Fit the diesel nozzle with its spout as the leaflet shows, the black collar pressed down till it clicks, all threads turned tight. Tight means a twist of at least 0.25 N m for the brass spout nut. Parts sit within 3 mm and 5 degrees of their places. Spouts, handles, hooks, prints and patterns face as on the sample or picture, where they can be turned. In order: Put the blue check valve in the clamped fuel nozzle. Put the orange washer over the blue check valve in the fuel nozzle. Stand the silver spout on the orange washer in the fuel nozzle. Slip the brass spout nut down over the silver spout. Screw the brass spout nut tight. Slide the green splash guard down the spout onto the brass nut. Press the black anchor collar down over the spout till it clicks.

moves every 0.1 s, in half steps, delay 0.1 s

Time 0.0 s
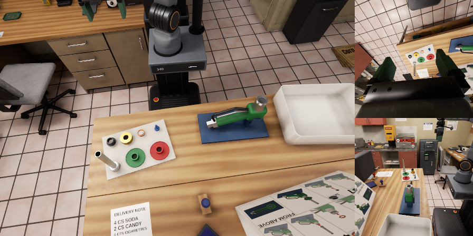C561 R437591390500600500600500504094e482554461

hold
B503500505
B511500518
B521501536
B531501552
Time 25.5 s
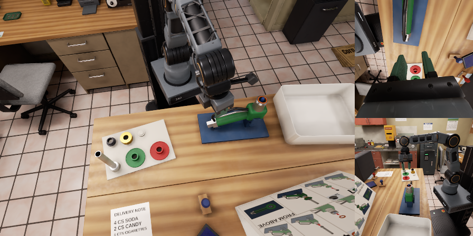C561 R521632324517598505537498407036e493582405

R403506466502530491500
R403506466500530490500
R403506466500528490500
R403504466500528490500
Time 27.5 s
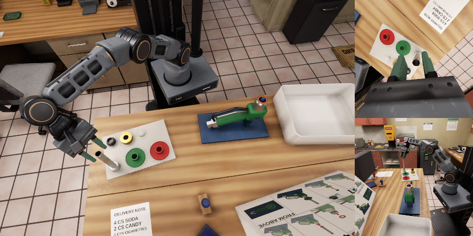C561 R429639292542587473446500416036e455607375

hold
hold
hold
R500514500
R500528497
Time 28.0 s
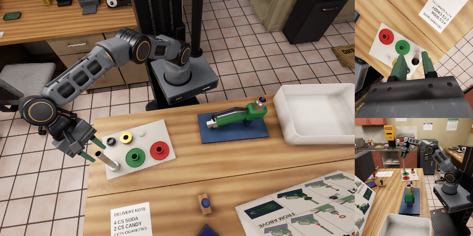C561 R428639292542587473446500416036e455607375

R500536497
R500540500
R500538500
R498532499
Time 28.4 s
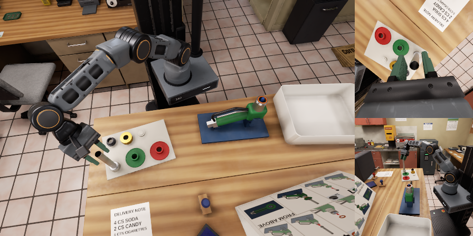C561 R428647292542587473446500416036e456607376

R498524499
R500516500
R500508500
hold
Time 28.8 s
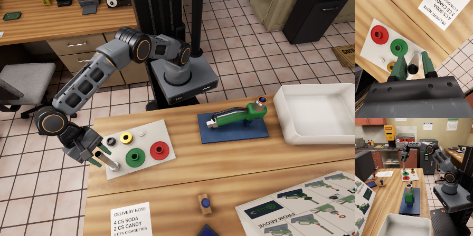C561 R428652292542587473446500416036e456607376

hold
R502500501500502500475
hold
R500498500
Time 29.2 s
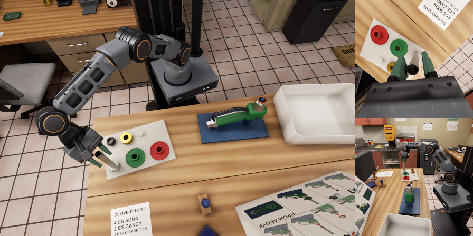C561 R428652292542587473445500417036e456606376

hold
hold
hold
hold
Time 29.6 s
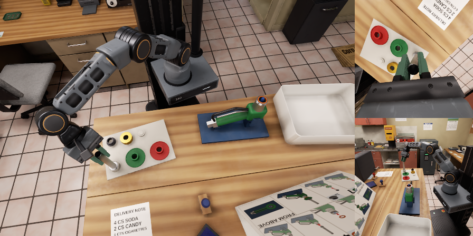C561 R428652292542587473445500417020e456606376

hold
R500484500
R502466501
R512440505
R526424509500498500500
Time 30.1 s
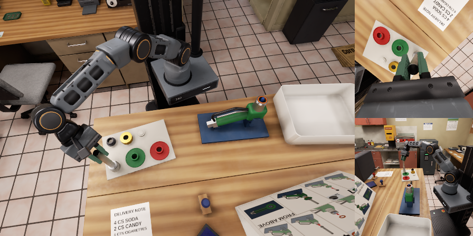C561 R429647292542587473445500417020e456606376

R556428518
R580446525500498500500
R597458531500496500500
R601462532
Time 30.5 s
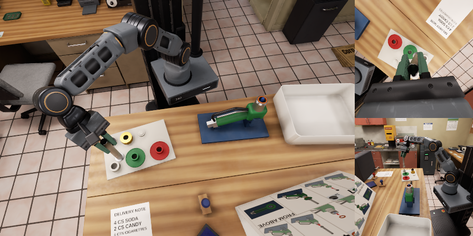C561 R442633296542587473446500416020e463598381

R603464533
R603466533501498498500
R603466533501496498500
R601466532500496500500
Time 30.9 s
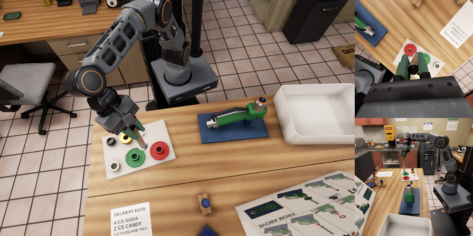C561 R464626303542587474447500415020e475588393

R603464533498496499500
R603464533
R601464532501498498500
R601464532500496500500
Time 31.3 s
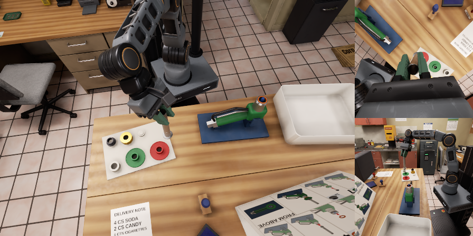C561 R487618310543586475449500414020e484583404

R600466533500496500500
R601466532
R601464532501498498500
R601464532501496498500
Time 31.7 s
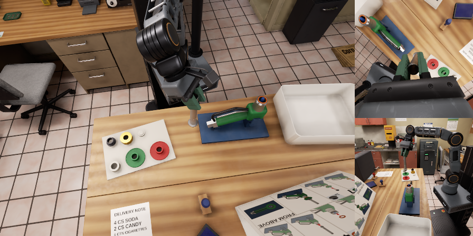C561 R509611317543587476451500413020e488581413

R601464532
R601466532500496500500
R601468532
R599474530
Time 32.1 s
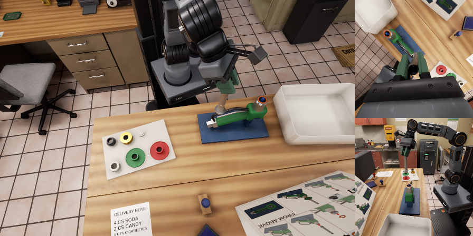C561 R531603324544587477453500412020e491580416

R594484528500498497500
R585492526
R573496522500496500500
R563500518
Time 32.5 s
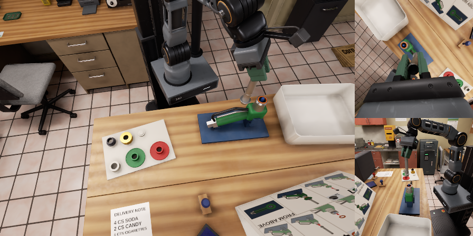C561 R551600330545587477454500411020e493580416

R551504514
R537504512
R525502508
R515502504
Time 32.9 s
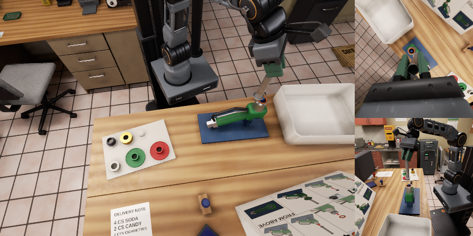C561 R561601333544587478455500411020e495581414

hold
R502500501
hold
hold
R498500499
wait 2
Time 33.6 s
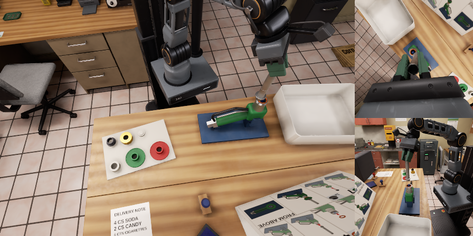C561 R562601334545587478455500410020e496581414

hold
R509502505
R519504508
R525508510
R524510509
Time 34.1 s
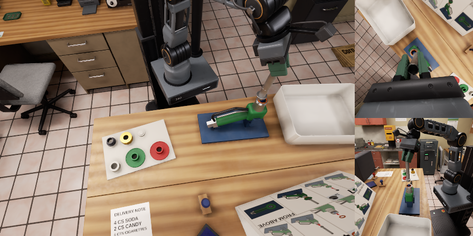C561 R564602335545587478455500410020e496581414

R515514507
R506518502
R500518500
R500518500
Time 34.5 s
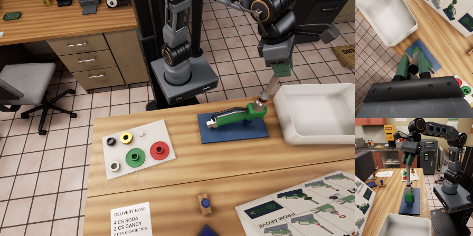C561 R568605336545587478455500410020e496581414

R500518500
R500520500
R500514500
R500514500
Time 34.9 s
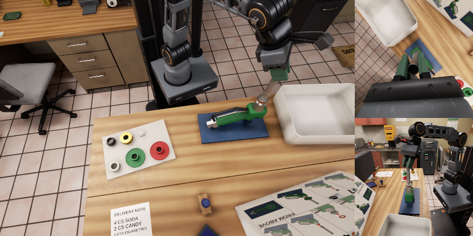C561 R568608336545587478455500410020e496581415

hold
hold
hold
R501506498
R501496498
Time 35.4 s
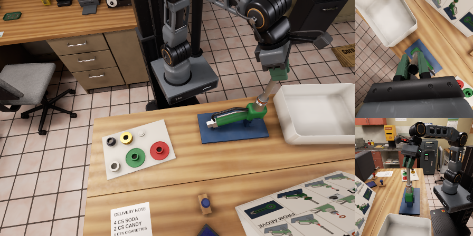C561 R567608336545586477455499410020e495581416

R501484498
R498472499
R494470498
R488474495
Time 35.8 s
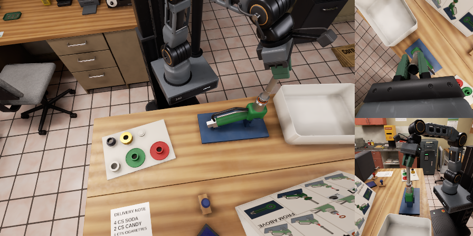C561 R567605336545587478455500410020e496581415

R482482493
R478490489
R481494492
R487496494
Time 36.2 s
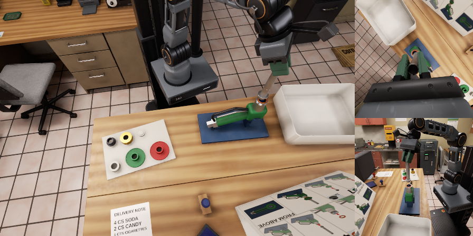C561 R564601335545587478455500410020e496581414

R493498496
hold
hold
hold
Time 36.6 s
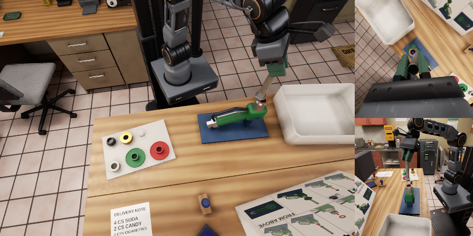C561 R562601334545587478455500410020e496581414

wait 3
R509502505
R518504510
R525508510
R525510510
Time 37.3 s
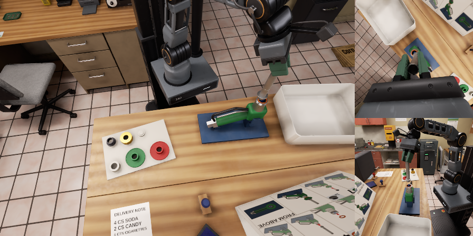C561 R565602335545587478455500410020e496581414

R516514508
R507518504
R502518501
R500520500
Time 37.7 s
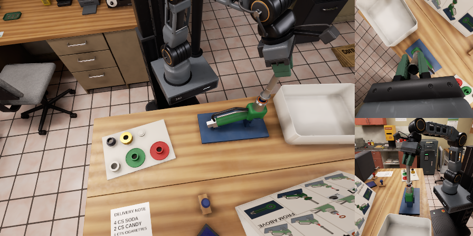C561 R568605336545587478455500410020e496581414

R500518500
R498518499
R500514500
R500512500
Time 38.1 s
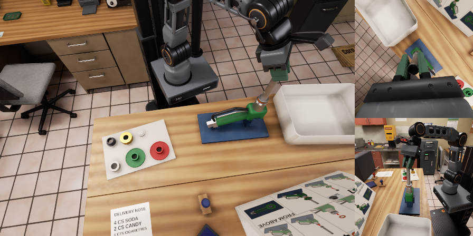C561 R568609336545587478455500411020e496581415

hold
hold
hold
R500500500500500500520
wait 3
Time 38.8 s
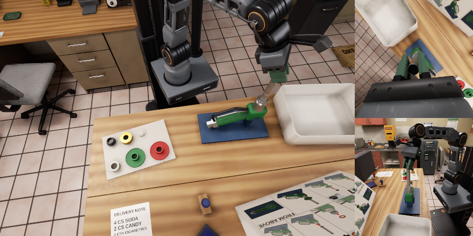C561 R568610336545587478455500410020e496581415

hold
hold
hold
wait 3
R499486502
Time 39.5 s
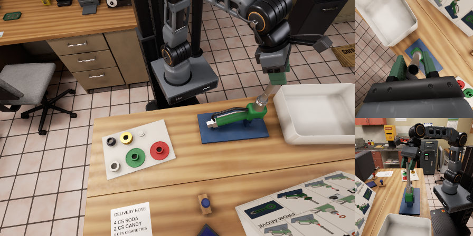C561 R568610336545587478455500410040e496581415

R497470500
R493448499
R481438497498504499519
R454460496497510495500
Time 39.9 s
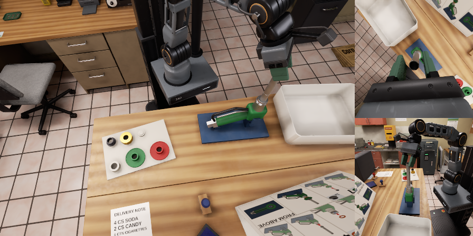C561 R567604336545587478456500410040e496581415

R427494491495516493500
R411518488494520492500
R404530488494520492500
R400534489494520492500
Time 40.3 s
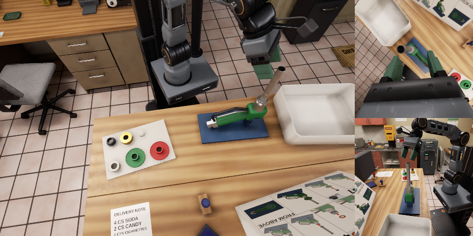C561 R553601334546584470446499416059e490580422

R401536488494522492500
R402538486494522492500
R402542486492522494500
R404546488492522494500
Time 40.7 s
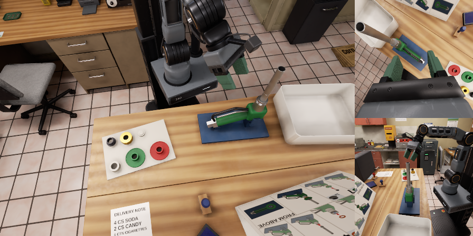C561 R532608332546579459434500425059e486580434

R407548487492522494500
R407552487491522495500
R409554487489522494500
R411558488489522494500
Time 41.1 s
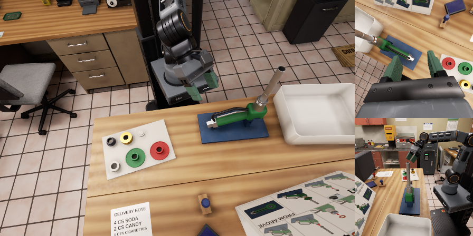C561 R511618329542573447422499437059e489582441

R412560487491522495500
R415564487491522495500
R418568486490522497500
R419570488490522497500
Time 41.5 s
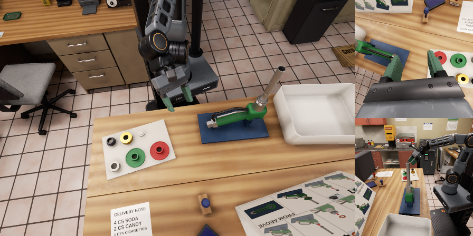C561 R492631327536567435413499451059e493582441

R416570488490522497500
R416570488490520497500
R416568488490520497500
R416566488490522497500
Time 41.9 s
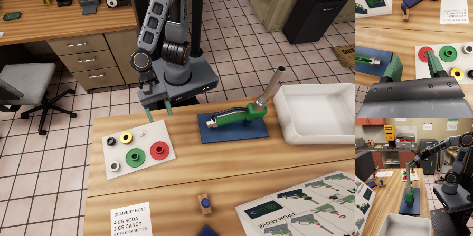C561 R474646325527561425406499465059e493580432

R414566488490522497500
R414564488490522497500
R411558488490522497500
R418550489488520498500
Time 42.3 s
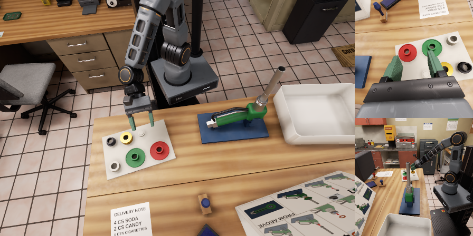C561 R455661323516555418402500480059e485580419

R425542490490518500500
R438532490493514499500
R451522493494512501500
R467516496496508499500
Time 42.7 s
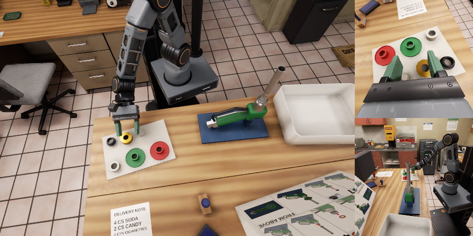C561 R439670321506549413400500493059e474583408

R481510497497504500500
hold
R498500499
R500500500
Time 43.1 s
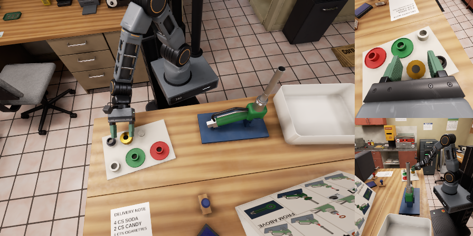C561 R434673320503547412400500497059e471584405

hold
hold
hold
R500510503
R502524504
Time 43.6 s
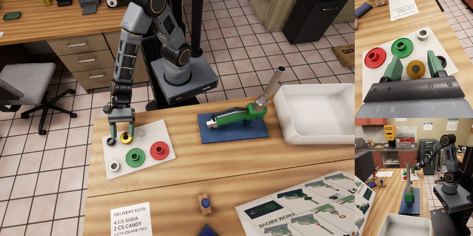C561 R434673321502547412400500497059e471584405

R500532503
R499530502
R499522502
R502514501
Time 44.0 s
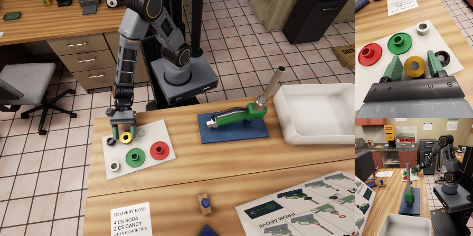C561 R434679321503547412400500497059e467586402

R502508501
R500502500
hold
R500500500500500500484
hold
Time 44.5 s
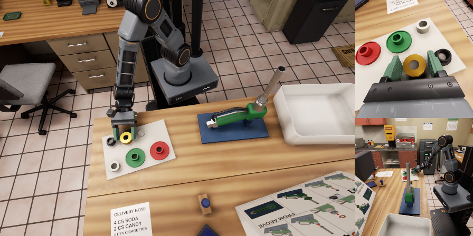C561 R434681321503547412400500497059e466587401

hold
hold
hold
hold
R500500500501500498491
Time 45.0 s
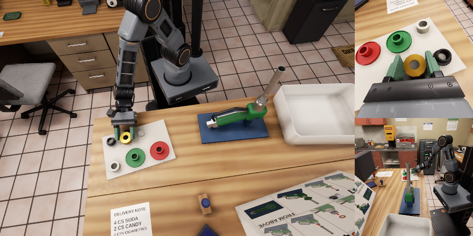C561 R434681321503547412400500497050e466587401

hold
hold
R500486500
R504468501
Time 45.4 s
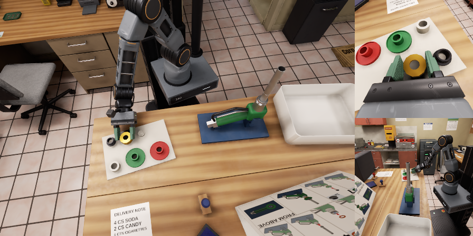C561 R434681321503547412400501497050e466587401

R520444501499494502500
R539428503500488500500
R563426505500480500500
R585430508500472500500
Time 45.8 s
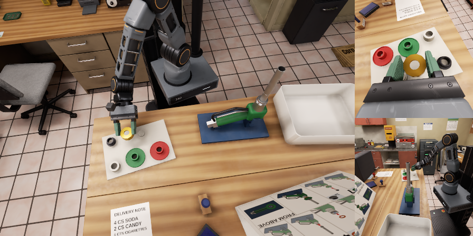C561 R440668322508547412400500491050e474583408

R592434508500470500500
R595436508500468500500
R596438510500468500500
R595436511500468500500
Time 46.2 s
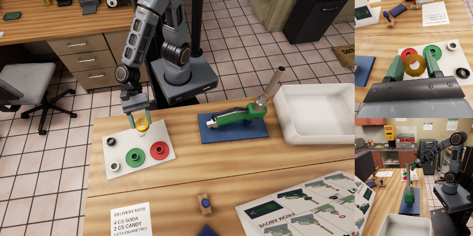C561 R460654323527547416405500470050e486580420

R595436511501468498500
R595434511500468497500
R595436511498468499500
R593434510500468500500
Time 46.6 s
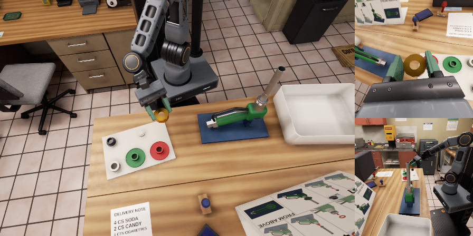C561 R480640326545547424414500449050e493580431

R593436510500468500500
R595434511498468499500
R593434513498468499500
R592434511501468498500
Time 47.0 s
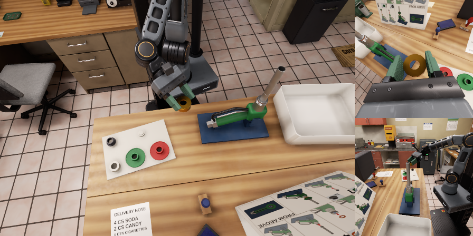C561 R500626328561547436428500431050e494581439

R592434511501468498500
R592434511498468499500
R592436511498468499500
R592434511500468500500
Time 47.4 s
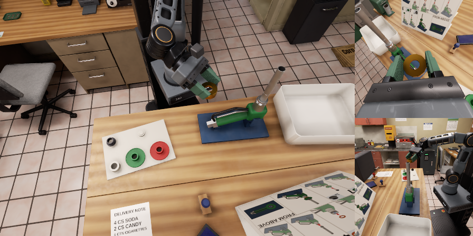C561 R520612330574547452445500416050e491581440

R591436513501468498500
R592438514500468497500
R596448512500468497500
R599458512500468500500
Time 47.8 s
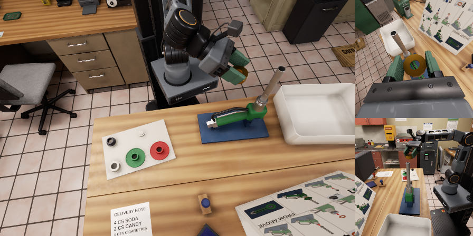C561 R540599333583547470466500406050e488580434

R593474510500470500500
R585486511500474497500
R570496509500478497500
R555500506500482497500
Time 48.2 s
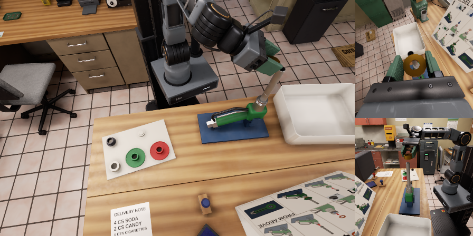C561 R559594336587547487485500401050e489580424

R537502502498488499500
R523502501500494500500
R512502502
hold
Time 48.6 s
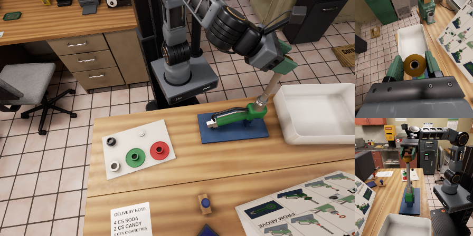C561 R566595337588547494493500400050e491580419

hold
hold
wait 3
R502508501
R506518502
